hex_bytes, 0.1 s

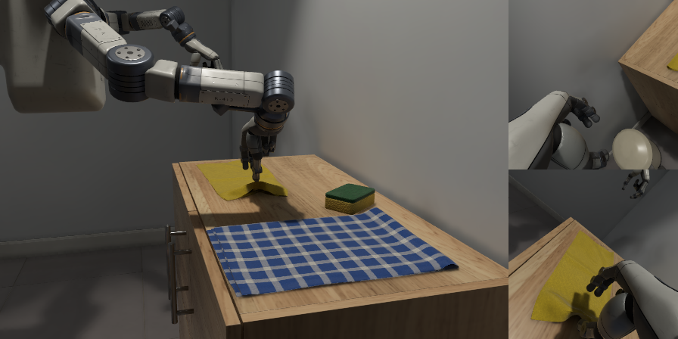R -3 252 961, -4 99 17, -23 -17 96, 42, tips 15 18 124, 24 75 125, 7 75 125, -10 40 66, -21 39 60. L -151 111 1482, -1 100 0, -100 -1 1, 42, tips 15 -18 124, 24 -75 126, 6 -75 125, -10 -41 66, -21 -39 60. Camera 309, 0 25 97, 100 0 0

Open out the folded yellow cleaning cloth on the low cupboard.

8268167C48017E388C90A80080080080080080080080080080080080080080080080080080080080080090E800800800800800800800800800800800800800800800
